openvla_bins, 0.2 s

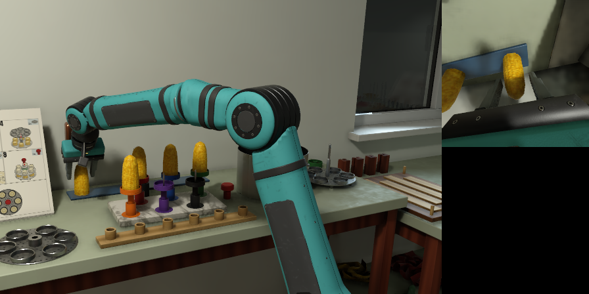R -413 78 1420, -25 72 64, -89 9 -45, 56. Camera 505, 3 -97 -24

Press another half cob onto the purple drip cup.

128 129 129 128 128 128 70
